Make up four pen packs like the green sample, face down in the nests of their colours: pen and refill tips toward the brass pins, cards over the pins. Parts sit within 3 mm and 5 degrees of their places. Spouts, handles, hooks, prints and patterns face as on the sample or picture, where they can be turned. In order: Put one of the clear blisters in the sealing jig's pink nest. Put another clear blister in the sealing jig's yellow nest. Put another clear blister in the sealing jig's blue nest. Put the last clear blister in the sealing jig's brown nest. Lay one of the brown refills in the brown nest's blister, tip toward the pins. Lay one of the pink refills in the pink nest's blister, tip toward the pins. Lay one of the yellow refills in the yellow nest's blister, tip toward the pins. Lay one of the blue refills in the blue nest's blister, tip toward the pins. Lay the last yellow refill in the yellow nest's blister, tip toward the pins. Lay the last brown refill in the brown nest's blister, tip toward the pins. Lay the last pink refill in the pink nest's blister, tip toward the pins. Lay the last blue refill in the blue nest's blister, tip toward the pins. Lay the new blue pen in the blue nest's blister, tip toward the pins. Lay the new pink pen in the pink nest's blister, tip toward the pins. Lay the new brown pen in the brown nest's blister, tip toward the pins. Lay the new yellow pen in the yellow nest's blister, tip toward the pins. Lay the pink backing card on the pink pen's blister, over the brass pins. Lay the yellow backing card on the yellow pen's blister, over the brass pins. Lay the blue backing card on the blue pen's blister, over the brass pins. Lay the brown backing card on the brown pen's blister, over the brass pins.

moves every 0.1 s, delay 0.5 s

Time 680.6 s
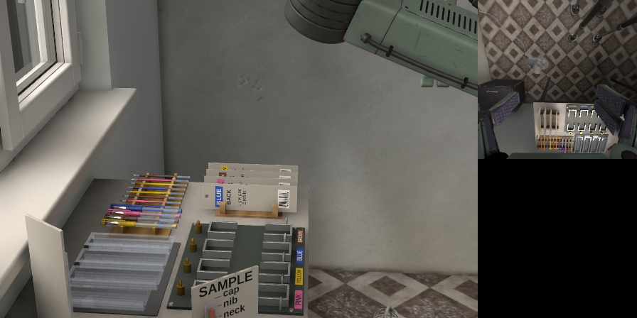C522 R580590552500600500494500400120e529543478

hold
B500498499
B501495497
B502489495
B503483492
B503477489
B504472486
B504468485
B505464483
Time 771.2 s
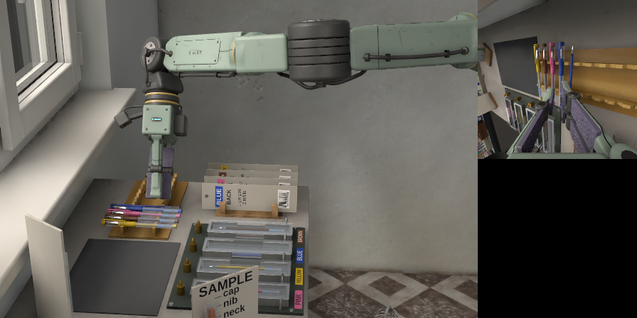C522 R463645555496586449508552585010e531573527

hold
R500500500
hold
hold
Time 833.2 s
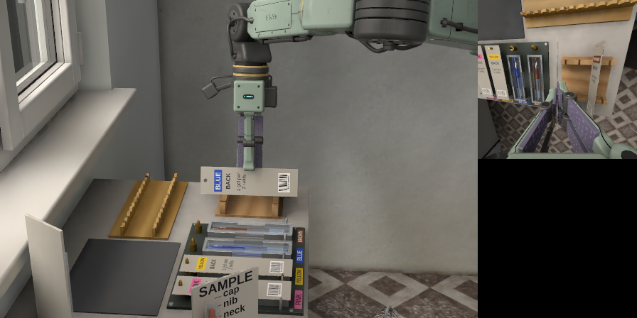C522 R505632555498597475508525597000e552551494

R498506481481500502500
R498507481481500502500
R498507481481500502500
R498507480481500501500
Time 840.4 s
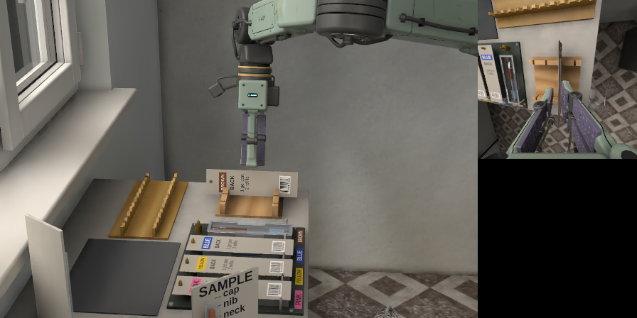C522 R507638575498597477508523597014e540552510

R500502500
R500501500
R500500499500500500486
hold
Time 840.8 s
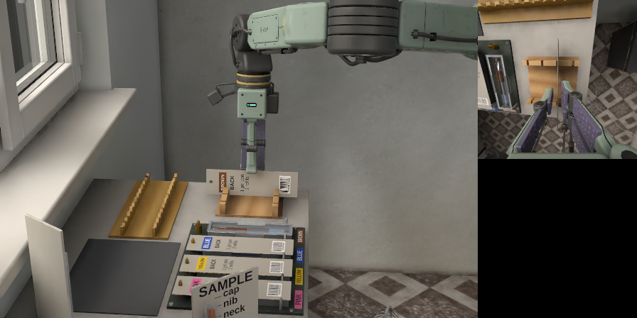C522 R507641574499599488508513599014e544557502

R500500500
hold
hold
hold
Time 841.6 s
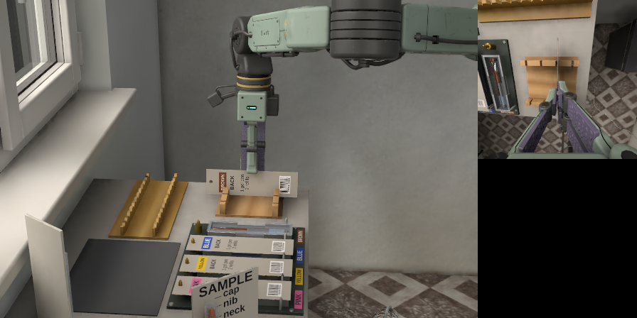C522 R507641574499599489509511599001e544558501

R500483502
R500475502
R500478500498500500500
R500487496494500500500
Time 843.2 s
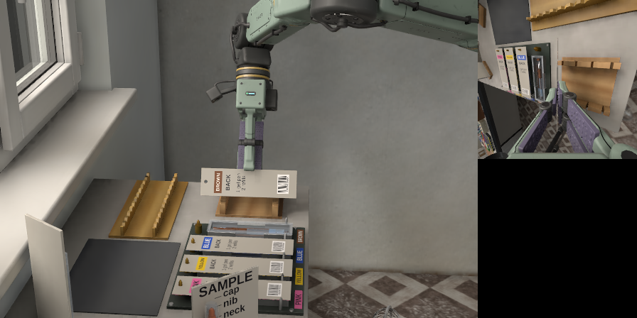C522 R505636562496585448507552585000e539548516

R498507482481500502500
R498506483482501501500
R499506487485501501500
R499508490489500501500
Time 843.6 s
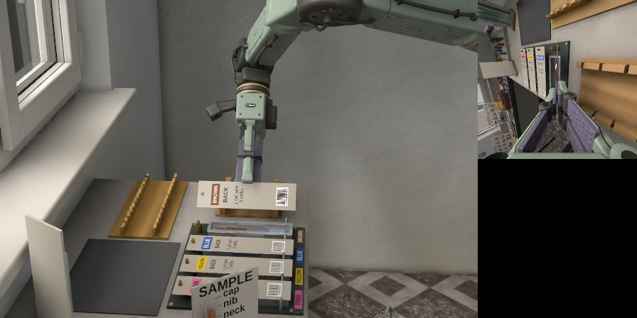C522 R505639554494567426506574567000e535550525

R500510493493500501500
R500511496497500500500
R500509499
R500505500
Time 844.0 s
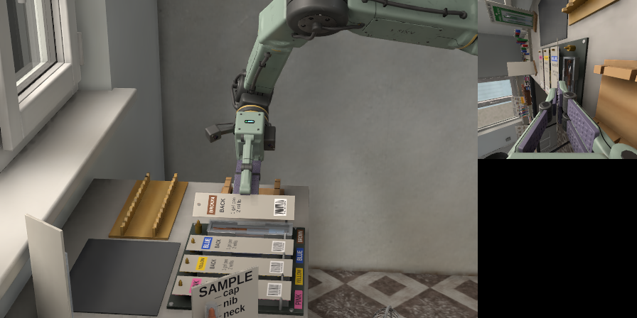C522 R504642547492546411504589545000e531555534

hold
R500501500
hold
hold
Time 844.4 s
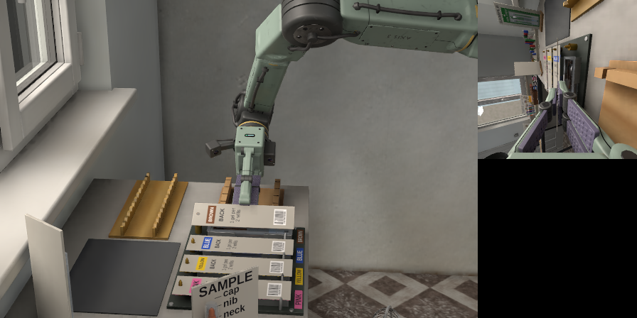C522 R503646544492537408503593537000e529560538

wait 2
R500501500
R500503501
R500504501
R500504500
R500503499
hold
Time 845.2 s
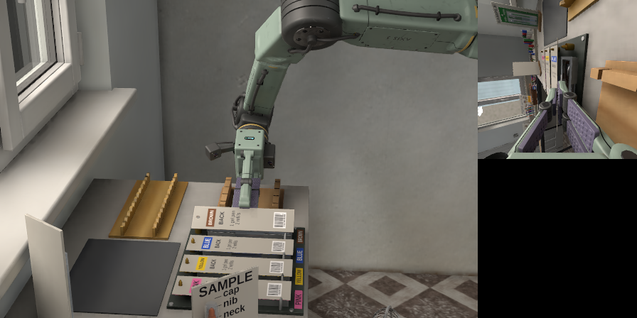C522 R503647544492538408503593537000e529561539

hold
R500500500500500500509
hold
hold
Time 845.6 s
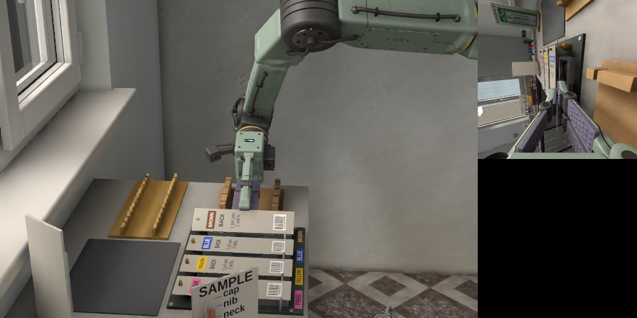C522 R503648544492538408503593537000e529562539

R500501500504500500500
R500502500510500500500
R500502499514500499500
R500502499516500499500
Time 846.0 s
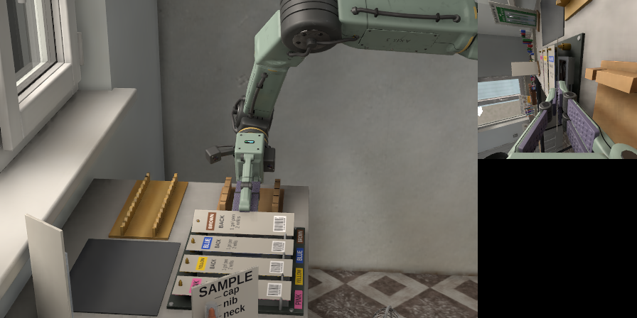C522 R503648544492538408503593537001e529563539

R500503499517500499500
R500502499517500498500
R500501501516500498500
R500500503514500499500
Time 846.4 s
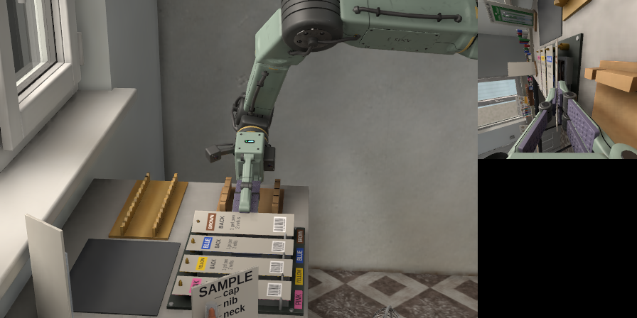C522 R503649544492543410504590543001e529561536

R500498506509500500500
R500497507
R500497505
hold
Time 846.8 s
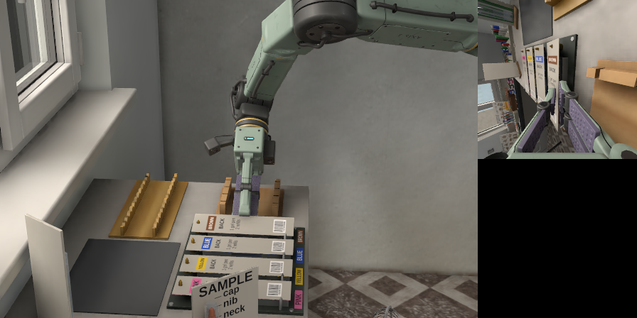C522 R504650544493563423506578563005e533555525

hold
hold
R500495501
R501488502500500499540e502496498
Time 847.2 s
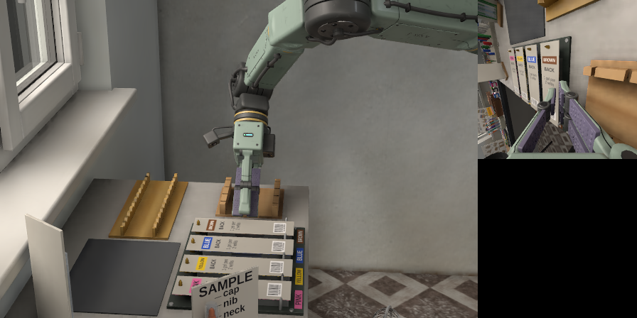C522 R503649546494573432506568573005e536553519

R501479504501500499540
R500473506504500500540
R500472508508500500540
R501475509511500499539
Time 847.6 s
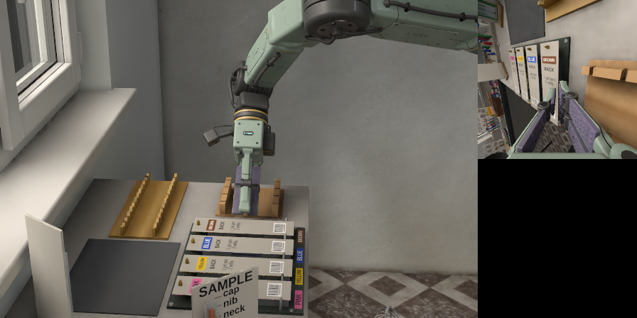C522 R503649546494573432506568573005e536553519

R501477511515500498500
R500476512517499498500e517497472
R501476511517499498500e517507468
R501476510517500498500e517507471
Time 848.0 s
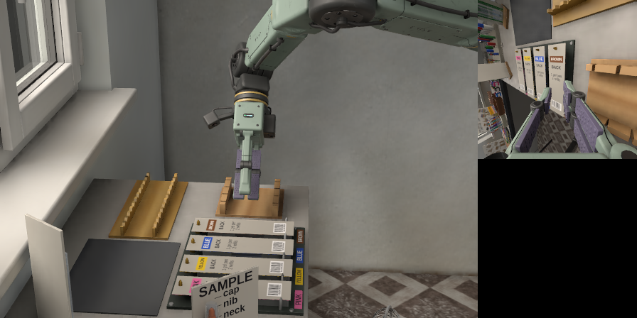C522 R504639548494576435506565576025e538548517

R501479509514500499500e515502478
R500482508511500499500
R500489506508500499500
R500494503505500500500
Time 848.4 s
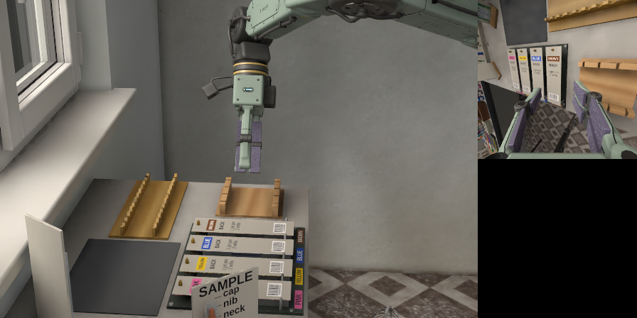C522 R504629553496588453507547588060e544543508

R501497502503500500500
R500499501
hold
hold
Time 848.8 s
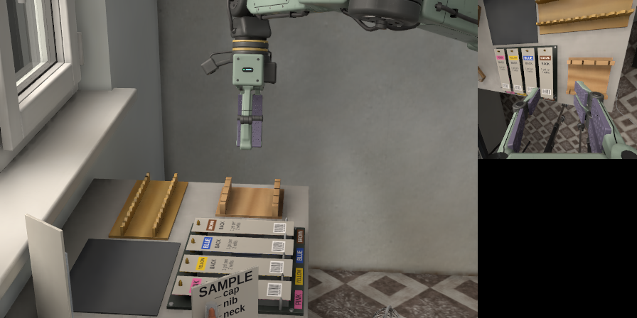C522 R504621557497596471508529595060e550544499

hold
hold
hold
hold
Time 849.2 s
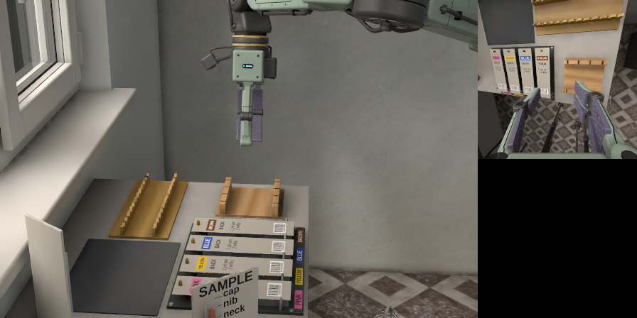C522 R505619557498597474508526596060e552545497

hold
hold
hold
hold
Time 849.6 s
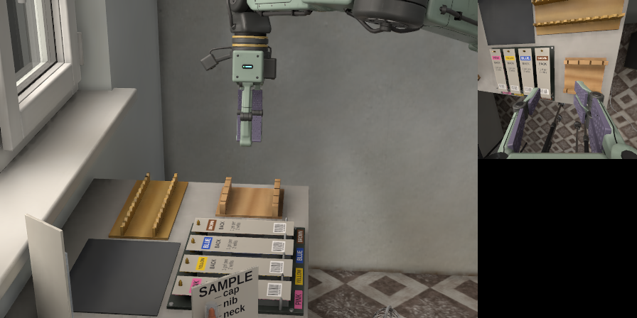C522 R505620557498597474508526596060e552545497

hold
hold
hold
hold
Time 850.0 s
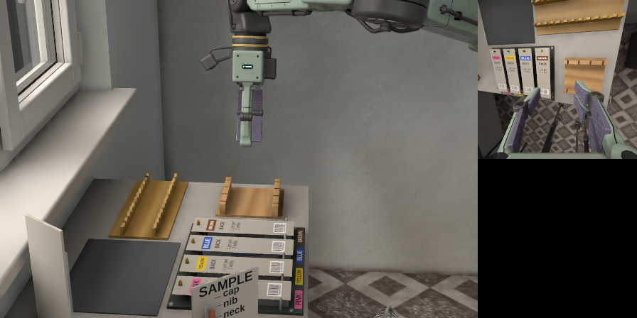C522 R505620557498597474508526596060e552545497

done
